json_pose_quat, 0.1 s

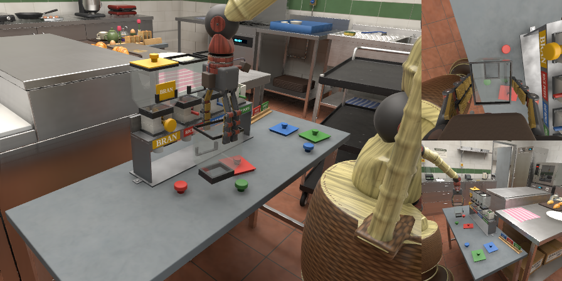R 412 225 207, -1 0 -100, 99 -13 -1, 90. Base. Camera -149 815 566, 64 -64 -43, -70 -72 3
{"arm": {"position": [0.412, 0.225, 0.207], "rotation": [0.005, -0.750, -0.661, 0.004], "gripper": 0.090}, "base": [0.000, 0.000, 0.000]}

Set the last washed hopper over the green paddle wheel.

{"arm": {"position": [0.427, 0.205, 0.246], "rotation": [-0.001, -0.805, -0.593, 0.004], "gripper": 0.086}}
